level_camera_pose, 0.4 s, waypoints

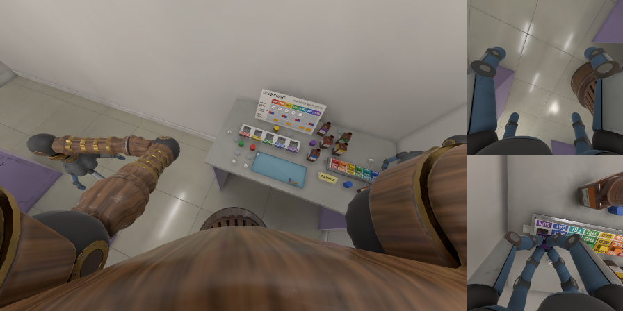R 802 767 278, -1 100 0, -57 0 82, 21, tips 0 -21 178, 17 -1 178, 0 19 178, -16 0 178. L -683 772 288, -1 100 0, 67 0 74, 195, tips 0 110 179, 110 0 179, 0 -110 179, -110 0 179. Camera 844, 0 89 45, 100 0 0
R701692319499600500443500582021t500500500i500500500m500500500r500500500 L329693322499600500567500574195t500500500i500500500m500500500r500500500

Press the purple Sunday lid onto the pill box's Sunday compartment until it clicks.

R703696318500600500443500582006t499507497i491501496m504492496r507498497 L329693322500600500567500574195
